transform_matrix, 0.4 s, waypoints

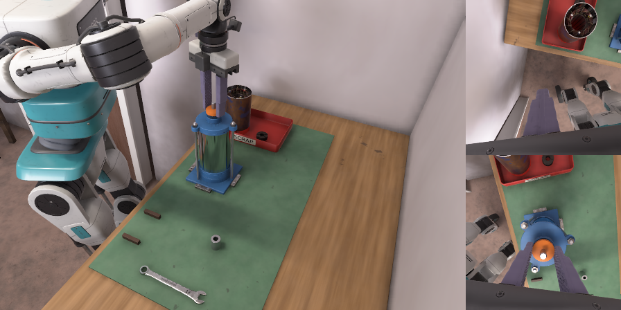R 449 -109 249, 0 0 -100, 69 -73 0, 41. L 392 274 302, 0 0 -100, -12 -99 0, 0. Base. Camera 471 -867 737, 3 76 -65, 100 -2 2
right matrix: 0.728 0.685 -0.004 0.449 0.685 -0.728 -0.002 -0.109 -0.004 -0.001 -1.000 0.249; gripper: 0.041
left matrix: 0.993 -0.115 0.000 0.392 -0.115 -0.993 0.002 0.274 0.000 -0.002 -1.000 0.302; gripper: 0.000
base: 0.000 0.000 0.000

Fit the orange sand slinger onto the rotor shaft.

right matrix: 0.729 0.685 -0.003 0.449 0.685 -0.729 -0.001 -0.109 -0.002 -0.001 -1.000 0.240; gripper: 0.058
